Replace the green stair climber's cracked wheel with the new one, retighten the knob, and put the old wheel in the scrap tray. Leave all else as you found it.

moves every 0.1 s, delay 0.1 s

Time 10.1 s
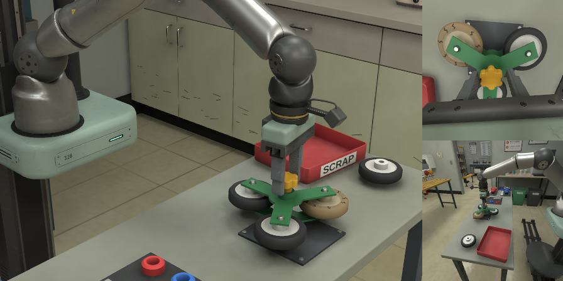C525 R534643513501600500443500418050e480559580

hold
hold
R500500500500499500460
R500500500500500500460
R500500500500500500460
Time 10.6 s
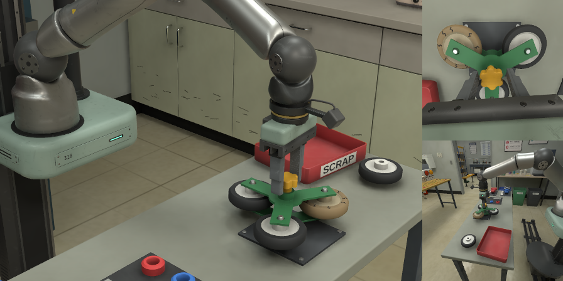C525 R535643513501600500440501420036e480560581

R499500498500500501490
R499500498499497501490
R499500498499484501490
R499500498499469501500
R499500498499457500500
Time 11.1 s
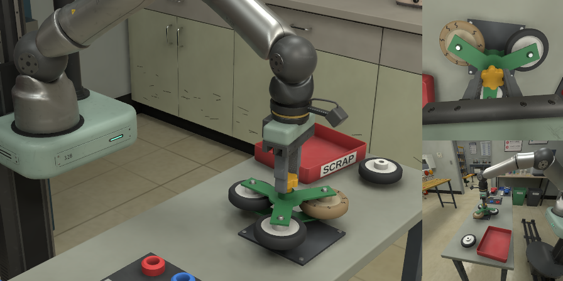C525 R535643513501600501460501408036e479559579

R498500498499449500500
R498500498499446500500
R499500498499445500500
R499500498499444500500
R499500498499444500500
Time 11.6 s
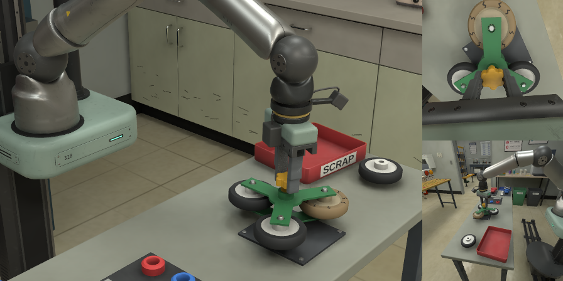C525 R535643513500600501555501417036e475556574

R499500498499445500500
R499500498499445499500
R499500498499444499500
R499500498500444499500
R499500498500444499500
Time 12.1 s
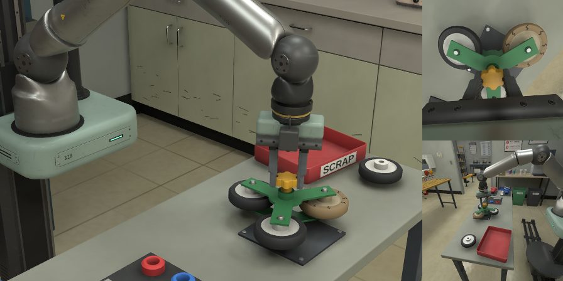C525 R535643513499600500600501495036e471555570

R499500498500445499500
R499500498500445499500
R499500498500444499500
R499500498500444499500
R499500498501445499500
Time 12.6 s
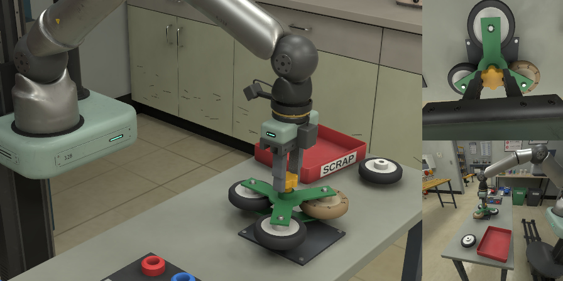C525 R535643513500600499546501589036e465554563

R499500498501445500500
R499500498501445500500
R499500498501445500500
R499500498501445500500
R499500498501444500500
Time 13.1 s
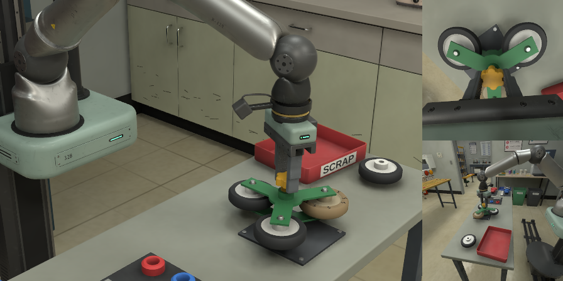C525 R535643513500600499448501585036e461554557

R499500499501444500500
R499500499501445501500
R499500499501445501500
R499500499500445501500
R499500499500445501500
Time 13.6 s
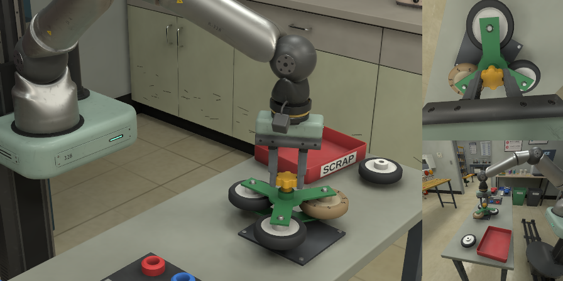C525 R535643513501600500400501498036e457556550

R499500499500444501500
R499500498500446501500
R499500498500457501500
R499500498500470501500
R499500499499483501500
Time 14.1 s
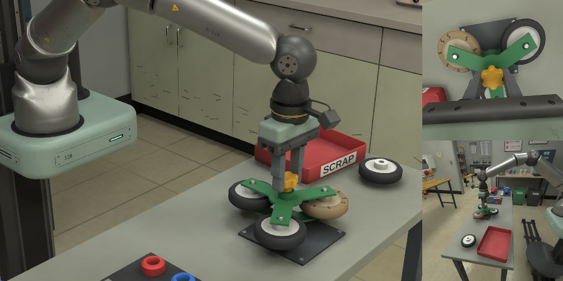C525 R535643513501600500436501423036e454559545

hold
hold
R499500498500500501514
hold
hold
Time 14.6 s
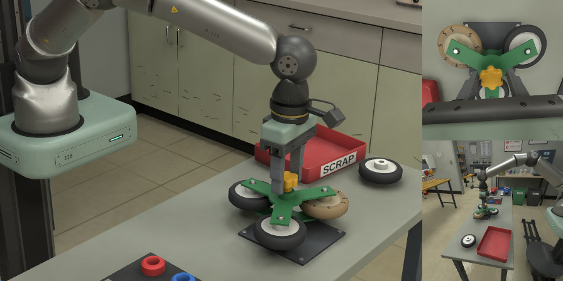C525 R534643512500600501440501420050e453560545

R500500501499500500500
R500500501499503500500
R500500500500514500500
R500500500500527500500
R500500500500540500500
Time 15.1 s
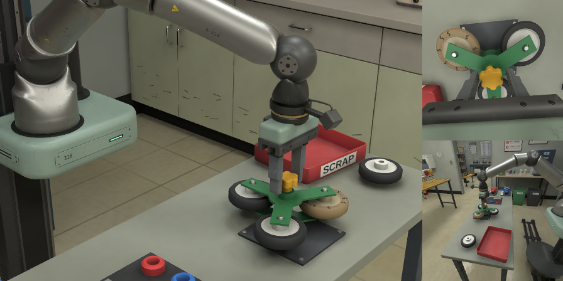C525 R534643512500600500424500435050e454559546

R500500501500549500500
R500500500500553500500
R500500500500554500500
R500500500500553500500
R500500500500553500500
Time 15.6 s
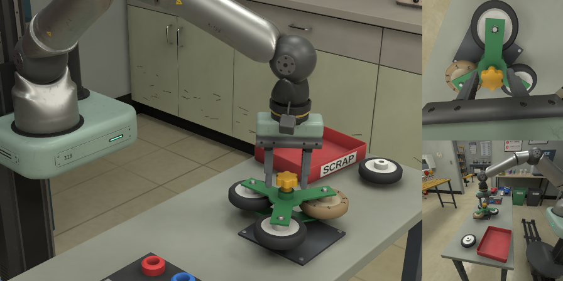C525 R534643512500600500403500526050e458556552

R500500500500553500500
R500500500500553500500
R500500500500553500500
R500500500500554500500
R500500500500554500500
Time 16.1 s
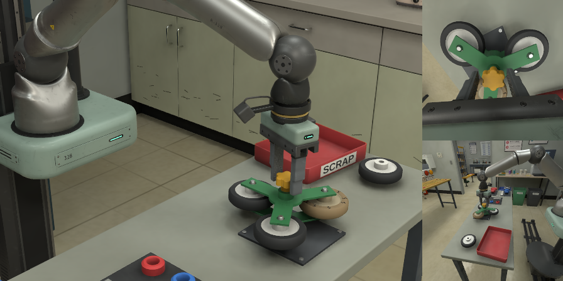C525 R534643512501600500471501596050e462554558

R500500500500553500500
R500500500501553500500
R500500500501553500500
R500500500500553500500
R500500501500553500500
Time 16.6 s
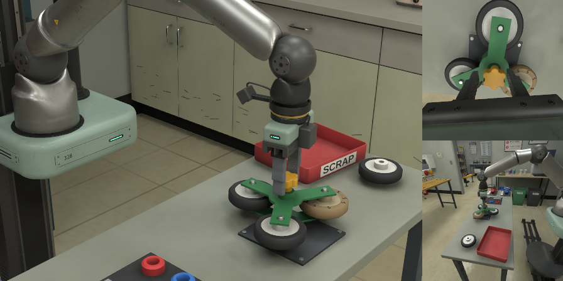C525 R534643512501600500566500576050e466554564

R500500500500553500500
R500500500500553500500
R500500500500553500500
R500500500500553500500
R500500500500553500500
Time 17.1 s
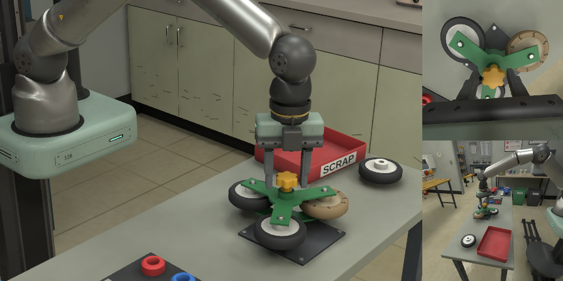C525 R534643512501600500599499485050e470554570

R500500500500554500500
R500500500500554500500
R500500500500553500500
R500500500500553500500
R500500500500553500500
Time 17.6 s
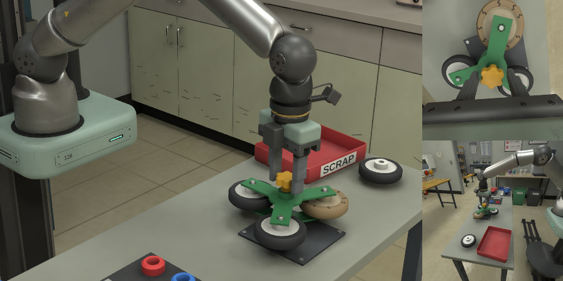C525 R534643512500600500539500408050e475556575

R500500500500553500500
R500500500500552500500
R500500500500546500500
R500500500500538500500
R500500500500527500500
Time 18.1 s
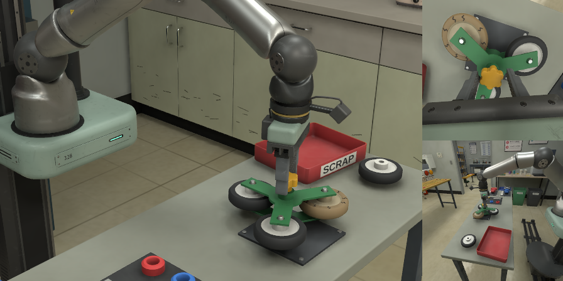C525 R534643512500600500452500412050e479559580

R500500500500516500500
R500500500500508500500
hold
hold
R500500499500499500460
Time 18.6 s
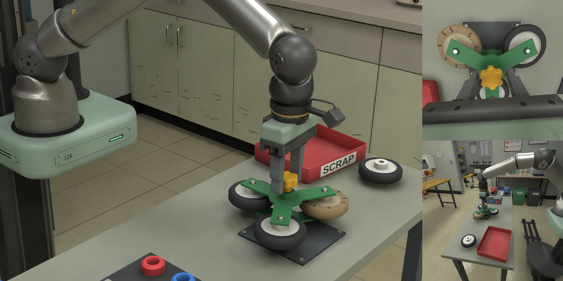C525 R534643513500600500439500421050e480559580

R500500499500499500460
R500500500500500500460
R498500499499500500490
R498500499499500500490
R498500499499500500490
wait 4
R498500498499485500500
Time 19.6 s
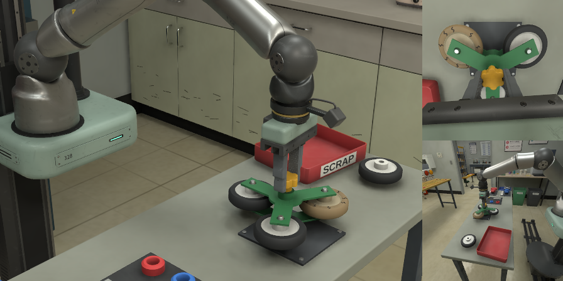C525 R535643513500600500440501420036e480559580

R498500498499468500500
R498500498499456500500
R498500498499448500500
R498500498499445500500
R498500498499445500500
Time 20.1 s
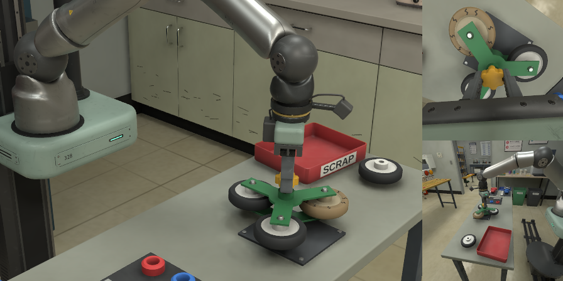C525 R535643513500600501507501400036e476557576

R498500498499444500500
R498500498499444500500
R498501498500444500500
R498501498500445499500
R499501498500445499500
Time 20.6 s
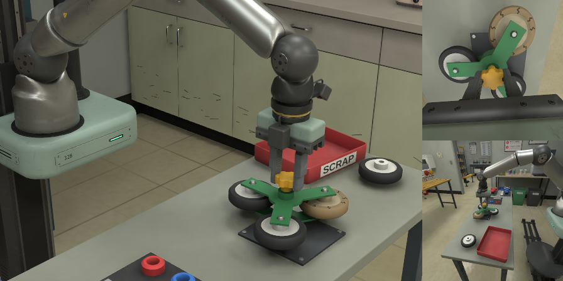C525 R535643513500600500589500455036e471555571

R499501498500445499500
R499501498500444499500
R499501498500444499500
R499501498500444500500
R499501498500444500500
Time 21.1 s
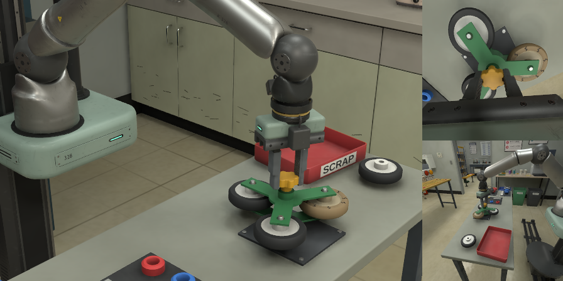C525 R535643513500600500584500554036e467554565

R499501498501445500500
R499501498501445500500
R499501498501445500500
R499501498501444500500
R499501498501444500500
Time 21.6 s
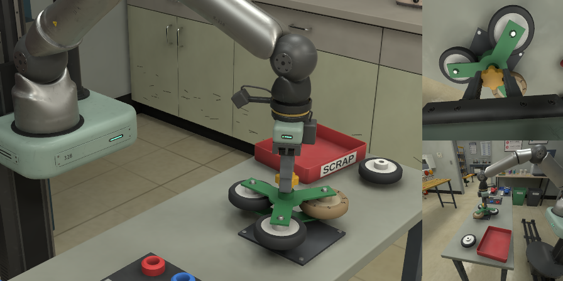C525 R534643513500600499497501600036e462554559

R499501498500445500500
R499501499500444500500
R499501499500444501500
R499501499500444501500
R499501499500445500500
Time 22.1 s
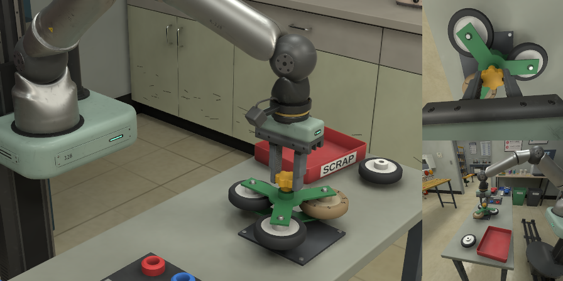C525 R535642513501600500412501548036e458556553

R499501499500445500500
R499501499500445501500
R499501499500445501500
R499501499500447500500
R499501499500457500500
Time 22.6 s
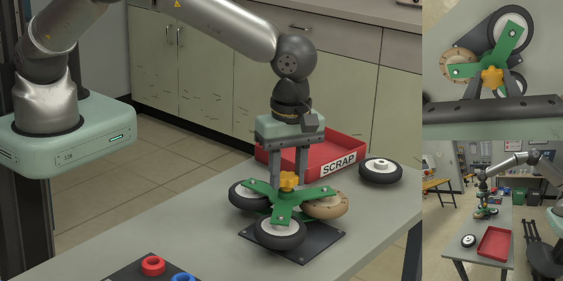C525 R535642513501600500414501449036e454559546

R498501499499469501500
R498502499499483500500
hold
hold
R498502499500500501514
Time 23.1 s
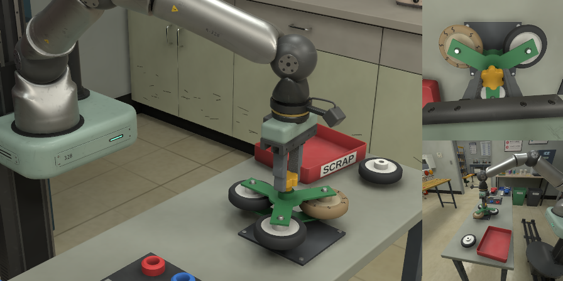C525 R535642513501600500440501420036e453560545

hold
R499501499
hold
R501500500499503500500
R500500500500514500500
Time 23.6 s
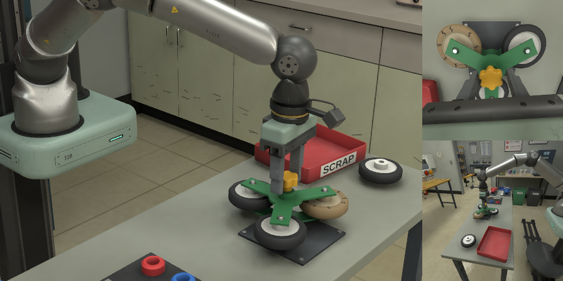C525 R534643512500600500439500420050e454560545

R500500500500527500500
R500500500500540500500
R501499501500549500500
R500499500500553500500
R500500500500553500500
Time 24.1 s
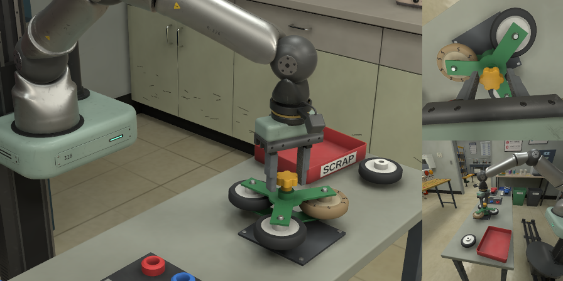C525 R534643513500600500403500476050e456557549

R500500500499553500500
R500500500499553500500
R500500500500554500500
R500500500501554500500
R500500500500553500500
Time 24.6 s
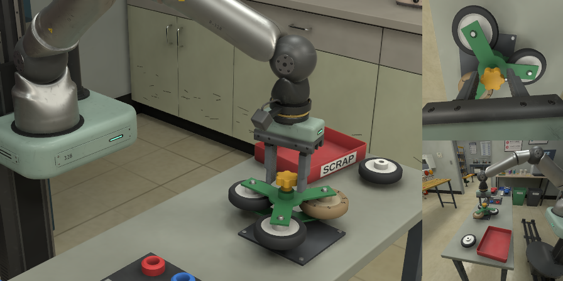C525 R534643512500600500428500570050e460555555

R500500500500553500500
R500500500500553500500
R500500500500553500500
R500500500500553500500
R500500500500553500500
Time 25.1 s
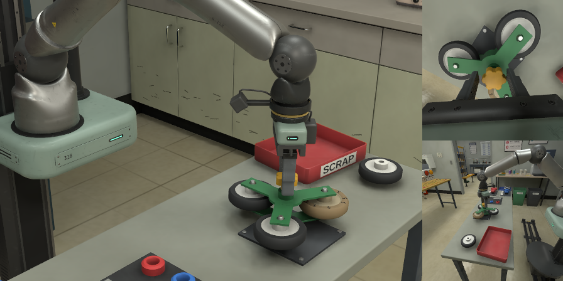C525 R534643512501600500521500598050e464554561

R500500500500553500500
R500499500500553500500
R500500500500553500500
R500500500500554500500
R500500500501554500500
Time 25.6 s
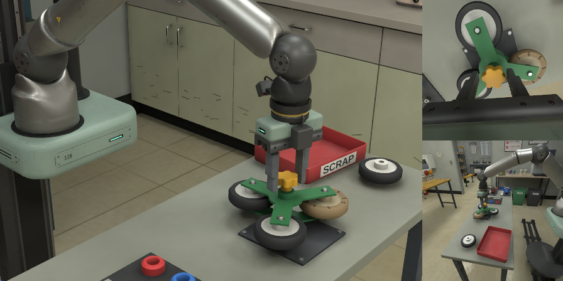C525 R534643512500600499594500534050e469554567

R500500500500553500500
R500500500500553500500
R500500501500553500500
R499500500500553500500
R500500500500553500500
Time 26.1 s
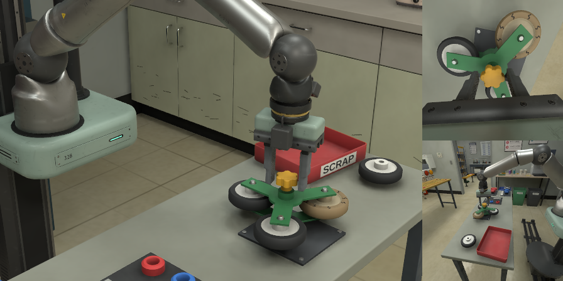C525 R534642512500600500579500438050e473555573

R500500500500553500500
R500500500500553500500
R500500500500554500500
R500500500500552500500
R500500500500546500500
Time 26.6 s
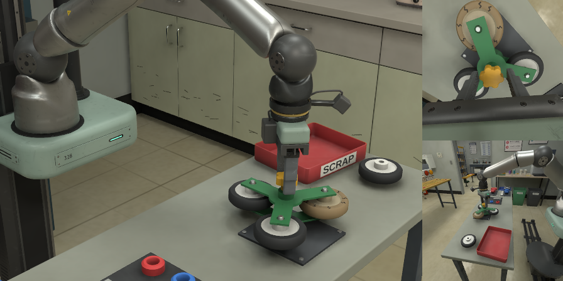C525 R534642512500600500490500401050e477558578

R500500500500537500500
R500500500500526500500
R500500500500517500500
R500500500500508500500
hold
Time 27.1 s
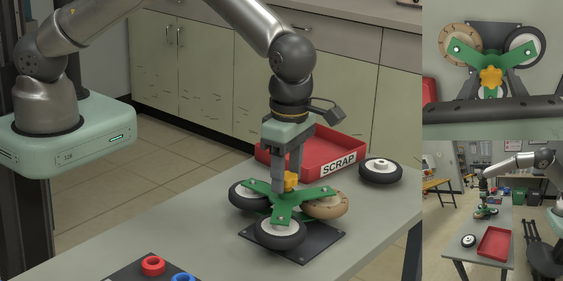C525 R534642512500600500440500420050e479559580

hold
R500500500500500500460
R500500500500500500460
R499500498499500500464
hold
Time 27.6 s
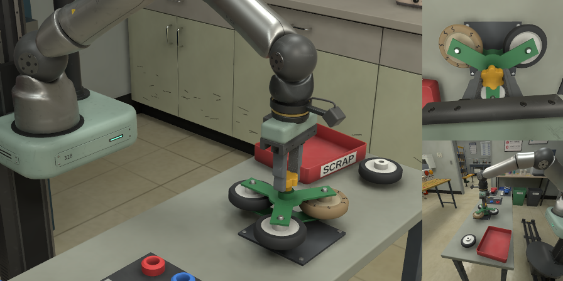C525 R535642513501600501440501420036e479559580

hold
hold
R499500498499485501500
R499500498499468501500
R499500498499456500500
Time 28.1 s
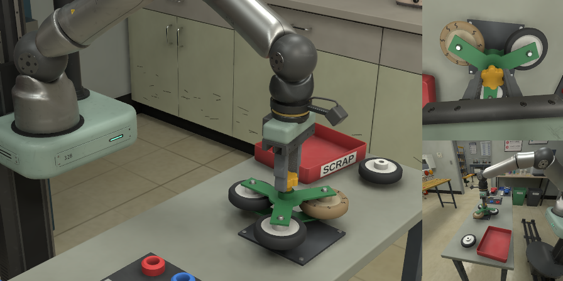C525 R535642513500600500459501409036e478558579

R499500498499448500500
R499500498499445500500
R499500498499445500500
R499500498499445500500
R499500498499444500500
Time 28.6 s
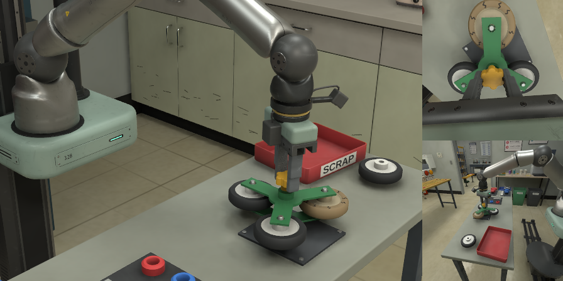C525 R535642513500600501555500416036e474556574

R499500498499444500500
R499500498500445499500
R499500498500445499500
R499500498500445499500
R499500498500444499500
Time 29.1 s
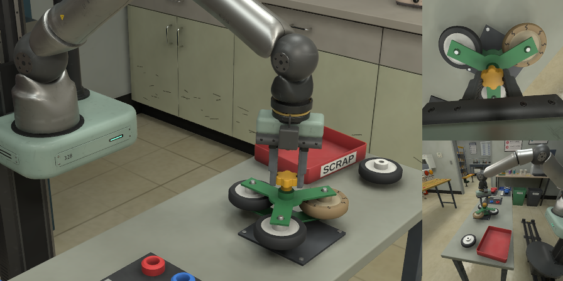C525 R535642513500600500600500505036e469554568

R499501498500444499500
R499501498500445499500
R499501498500445499500
R499501498500444499500e493499491
R499501498500444500500
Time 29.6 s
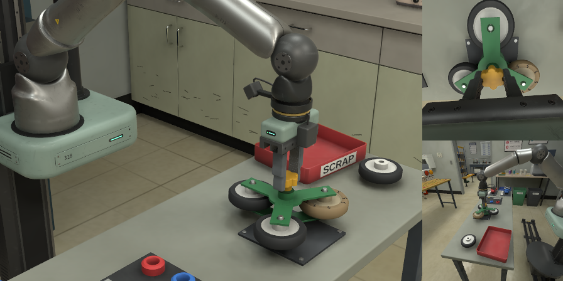C525 R535642513500600500546500589036e465554563

R499501498500445500500
R499501498500445500500
R499501498501445500500
R499501498501445500500
R499501498501444500500
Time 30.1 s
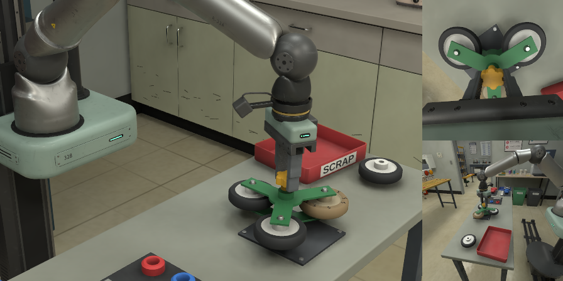C525 R535642513500600499448501585036e461554557

R499501498500444500500
R499501498500445500500
R499501498500445501500
R499501498500444500500
R499501498500444500500
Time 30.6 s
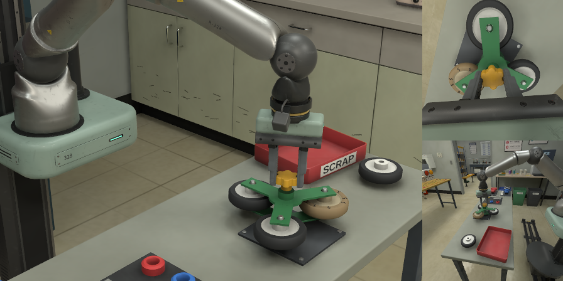C525 R535642513501600500400501498036e457556551

R499501498500445501500
R499501498500447500500
R499501498500456500500
R499501498500469500500
R499501498500484500500
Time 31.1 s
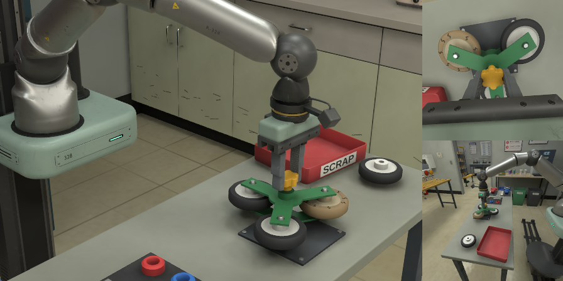C525 R535642513501600500436501424036e454559546

R499501498499494500500
hold
hold
R499499498
R499496498
hold
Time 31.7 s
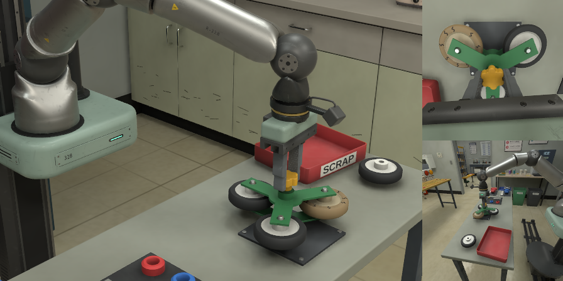C525 R535642513501600500440501420036e453559546

hold
R499498498
R499500498500500500514
hold
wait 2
R500500500499502500500
